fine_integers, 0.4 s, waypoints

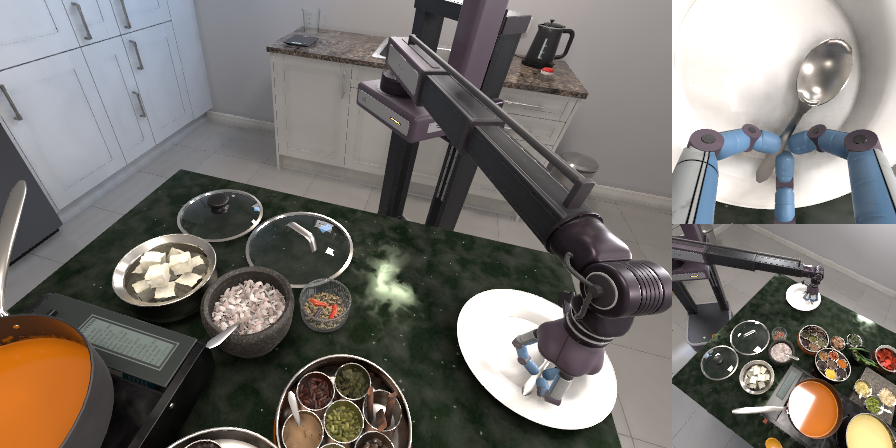R 396 918 15, 0 0 -100, -17 99 0, 9, tips 0 -12 132, 10 7 132, -11 7 132. Camera 863 977 588, -39 -65 -66, -88 47 5
39589,91823,1488,-2709,31290,14,895,0,-1232,13160,1044,677,13151,-1055,701,13151

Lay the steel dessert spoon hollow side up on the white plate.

39587,91885,1358,-2712,31301,12,250,0,-922,13021,737,380,12951,-741,410,12949
